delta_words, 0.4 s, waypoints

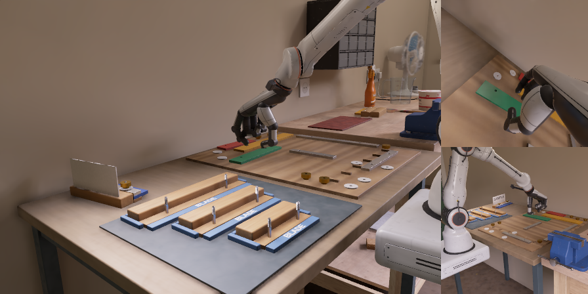R 97 281 1128, -1 100 0, -76 0 66, 28, tips 23 32 155, 24 101 156, 9 62 105, -14 57 94, -30 55 85. Camera 317, -1 24 97, 100 4 0

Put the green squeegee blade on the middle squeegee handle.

R right 1 down 25 near 1 tipright 1 open 1t500500500i500500500m500500500r500500501l500500500
